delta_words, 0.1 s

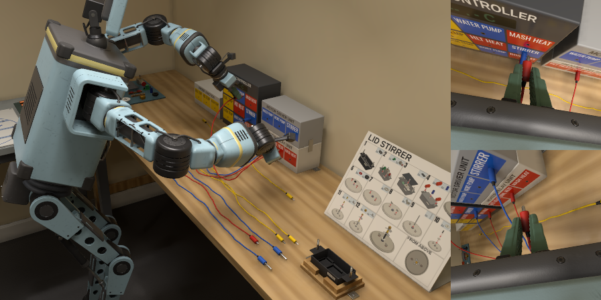R 163 819 1548, 27 60 75, 39 65 -66, 12. L 48 752 1884, 51 80 31, 53 0 -85, 13. Base. Camera 970, 0 47 88, 100 0 0

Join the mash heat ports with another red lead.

R right 6 down 15 away 8 tipaway 1 close 12 L right 8 down 11 away 2 tipaway 0 close 12
